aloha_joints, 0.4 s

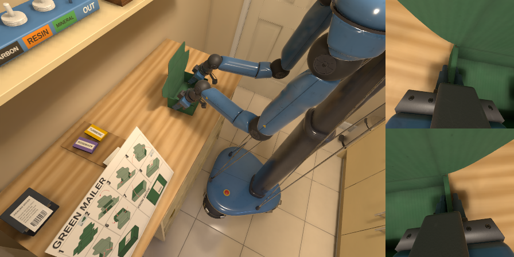R joints -13 1 91 -13 -61 11, 547 -155 31, 53 -8 -84, 4 -99 12, 18. L joints -24 3 88 -17 -60 30, 542 68 30, 56 2 -83, 2 -100 -1, 13. Torso joints 826. Base. Camera 245 745 889, 15 -55 -82, -92 -38 9
[-0.421, 0.046, 1.528, -0.289, -1.044, 0.520, 0.14, -0.221, 0.013, 1.581, -0.222, -1.071, 0.195, 0.19, 0.826, 0.000, 0.000, 0.000]

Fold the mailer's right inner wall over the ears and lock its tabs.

[-0.425, 0.047, 1.489, -0.320, -0.996, 0.555, 0.00, -0.265, 0.011, 1.493, -0.367, -0.973, 0.300, 0.19, 0.824, 0.000, 0.000, 0.000]
